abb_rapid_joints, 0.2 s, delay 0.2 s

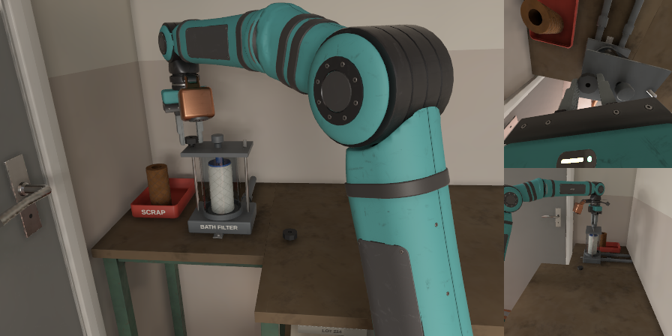R joints -1 12 78 0 90 -167, 778 18 231, 0 0 -100, -20 -98 0, 32. Camera -50 324 469, 81 -47 -35, -51 -86 -4
MoveAbsJ [-1.5,11.7,78.2,-0.1,89.8,-167.0], vmax, fine, tool0;
g_MoveTo 32.4;

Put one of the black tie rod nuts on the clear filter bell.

MoveAbsJ [-1.4,11.7,78.7,-0.1,89.3,-161.3], vmax, fine, tool0;
g_MoveTo 0.0;
